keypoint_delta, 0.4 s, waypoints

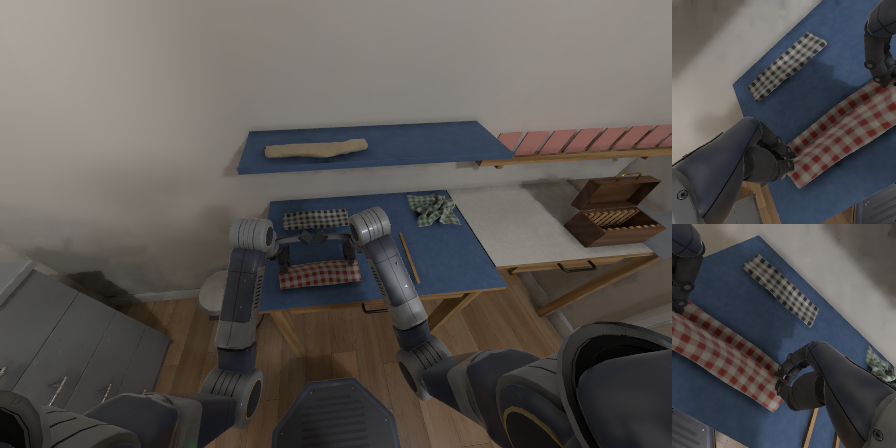R 43 579 356, 3 97 -25, -13 25 96, 0, tips 16 44 122, 23 56 124, 6 55 123, -11 43 56, -22 42 51. L -150 579 337, 4 97 -25, 6 -25 -97, 0, tips 15 -41 125, 24 -51 126, 5 -48 125, -10 -43 56, -22 -42 51. Base. Head -6 49. Camera 1443, 0 75 66, 100 0 0

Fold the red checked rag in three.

R497522531503490474503494472t500508496i499495498m500497498r500500500l500500500 L497522531503489474503494472t502480492i497511496m501507496r500500500l500500500 B500500500 E500500
